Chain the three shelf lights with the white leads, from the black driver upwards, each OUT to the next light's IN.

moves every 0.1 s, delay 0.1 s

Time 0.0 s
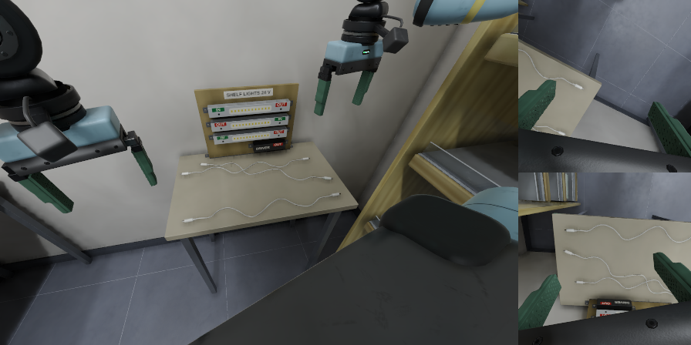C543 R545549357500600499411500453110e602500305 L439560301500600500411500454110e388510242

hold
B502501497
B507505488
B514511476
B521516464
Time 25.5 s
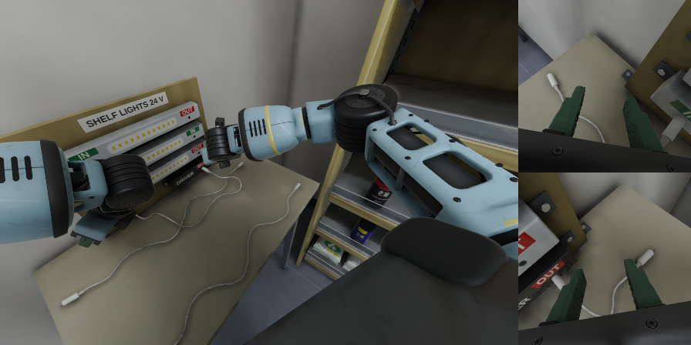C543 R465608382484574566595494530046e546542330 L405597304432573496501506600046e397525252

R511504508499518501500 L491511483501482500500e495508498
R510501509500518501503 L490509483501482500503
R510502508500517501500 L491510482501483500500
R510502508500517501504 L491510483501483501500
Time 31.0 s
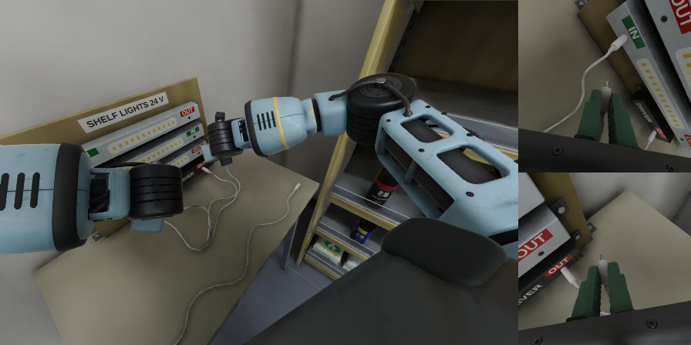C543 R465601377476573564591493542011e551537331 L433591321449573546507450586010e402523255

R490492486500482498500 L506492541512512499500
R490492488501482499500 L506493537510511499500
R488496493501482499500e504493499 L505495529508509500500
R486499499500484499500e499495499 L503497519505506500500
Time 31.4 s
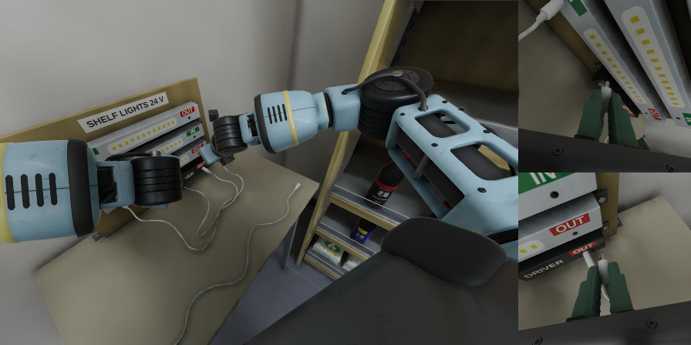C543 R461598371461573556575491565011e556535331 L437588339460564566521437574010e402526257

R485500504500487499500e493500500 L501499509503503500500
R488504505500491499500
R493501504
R498500501500499500500
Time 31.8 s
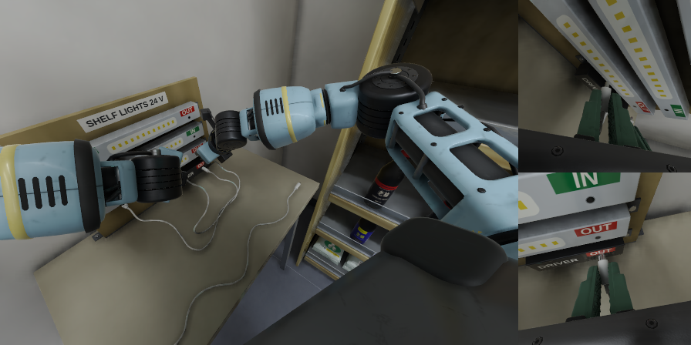C543 R456598371453574548562489578011e554534330 L438587344464560571525433570010e403527257

L500500500
hold
R500500501
R497500504
R494500506499500499500
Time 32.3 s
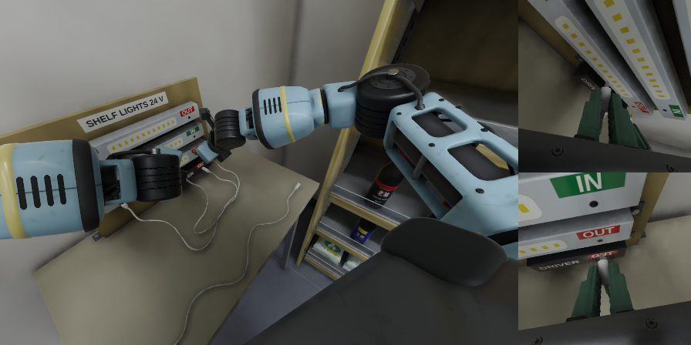C543 R455598372452574547560489579011e553534330 L438586344464560571525433570010e403527257

R493500505
R494500504499500499500
R495501505
R494500505
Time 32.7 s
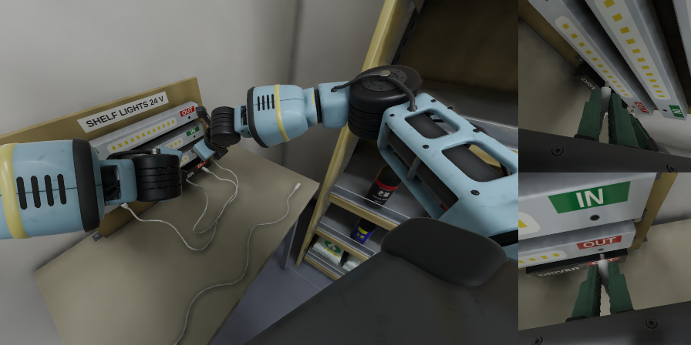C543 R452598374453575546560490579011e550535330 L438586344464560571525433570010e403527257

R493500504
R492499506
R489499509
R487499510
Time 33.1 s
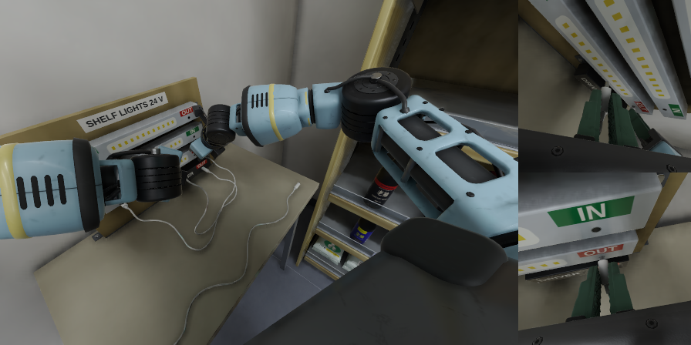C543 R449598376453576545560490579011e546536330 L437586344464560571525433570010e402527257

R488499509
R492499507
R498499502
R504500498
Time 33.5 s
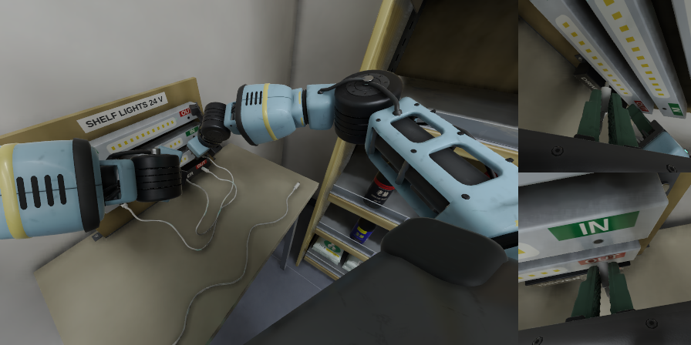C543 R448599377454577544560490579011e543536330 L437586344464560571525433570010e402527257

R504500497
hold
hold
hold
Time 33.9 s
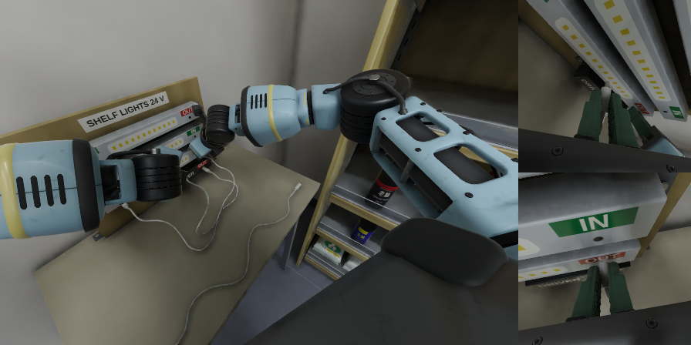C543 R449598377452575546560490579011e547536330 L438587344464560571525433570010e403527257

R503500498500500499521
hold
hold
hold
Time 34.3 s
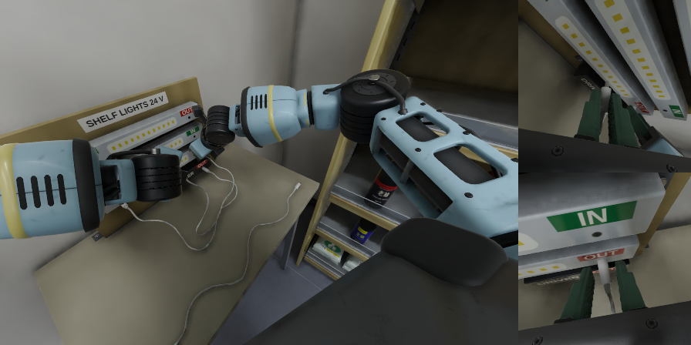C543 R449599376453575546560489579026e547536330 L438586344464560571525433570010e403527257

R500499500500500500503
R503492496
R509485493500501500508 L501500501500501500500
R520480496500504500500e518484500 L505498505501502500500
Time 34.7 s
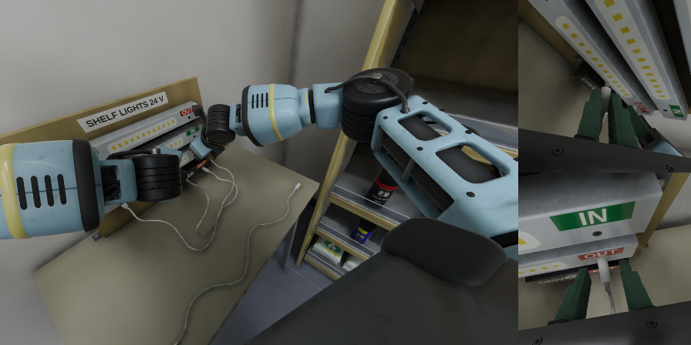C543 R450597376453575546560489579035e548535330 L438587344464560571525433570010e403527257

R530479503500508500505e524482499 L510497512503503499500e507499504
R536488515499513500500e522489500 L517494521505505499500
R537497525499517500504 L523492528506508500500
R537505528499518500500 L528494533507510500500
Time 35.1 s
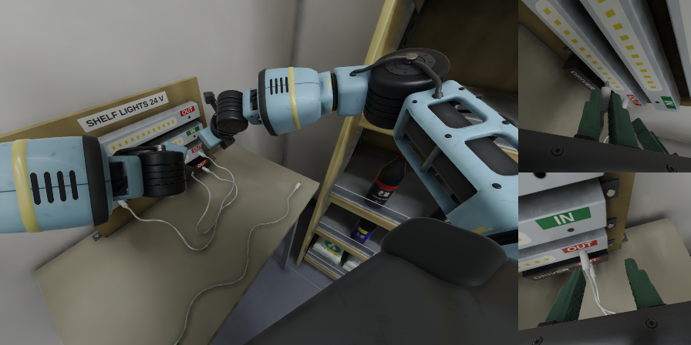C543 R461589378458575551569489572048e557529330 L442585349468557575528430565010e406527259

R534503527500517500500 L528491536509510499500
R527503520500513500500 L524491536508508499500
R517502513500508500500 L518493534506507500500
R508501507500504500500 L509496527504504500500e517505508
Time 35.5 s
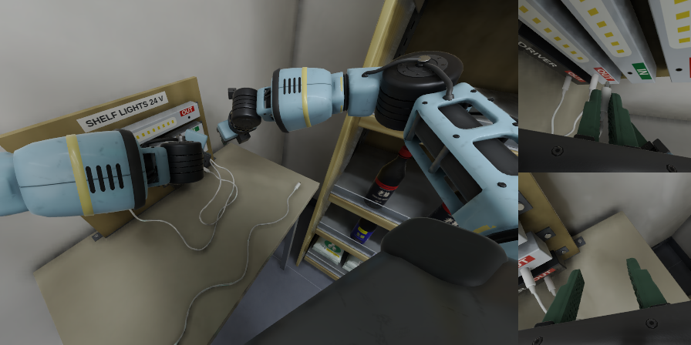C543 R476591388472575559584490553052e562530330 L453581364479549585535423553010e414531264

R502500502500502500503 L501498518e510503504
L499498509e505502502
L500500502500501500500
hold
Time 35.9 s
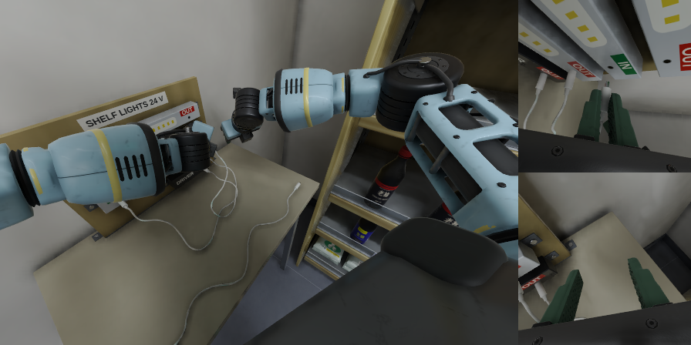C543 R478591390474576560586490550055e562530330 L456580373482546587537421549010e419534267

hold
hold
hold
L496500503500499499500
L492500506
